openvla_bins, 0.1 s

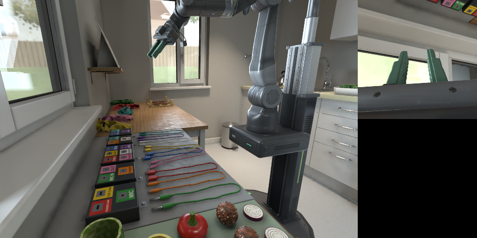R -110 -273 736, -56 82 -12, 61 31 -73, 28. Base. Camera 1103, -2 -97 -25

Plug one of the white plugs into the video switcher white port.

116 122 137 119 147 136 64 128 128 128
